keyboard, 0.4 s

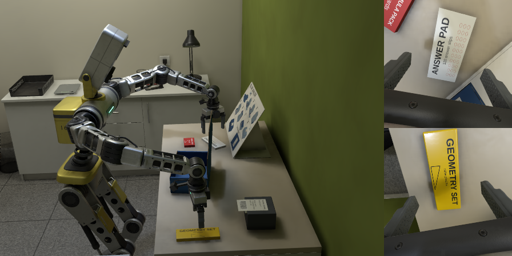R -5 971 1337, 2 100 1, -18 0 98, 97. L 85 971 2115, 0 100 0, 88 0 48, 108. Base. Camera 1059, -1 41 91, 100 3 0

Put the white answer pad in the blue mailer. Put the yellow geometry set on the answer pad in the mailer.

R> s5 e5 j1
